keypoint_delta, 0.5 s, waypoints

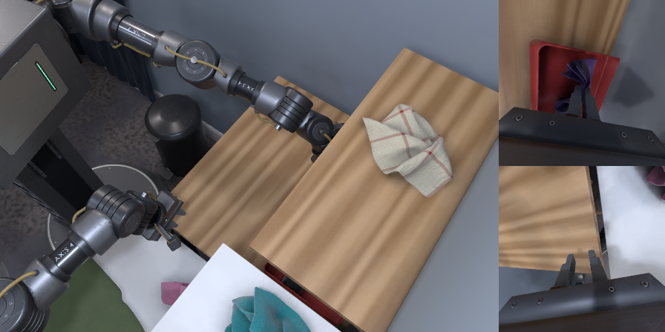R -212 977 369, 22 93 29, -57 37 -74, 26. L 237 967 446, 52 76 -40, 60 -65 -46, 4. Base. Camera 1842, -2 88 47, 100 3 0

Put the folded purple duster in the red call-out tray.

R500500500501499500501499500 L498499501499503502493508507 B500500500
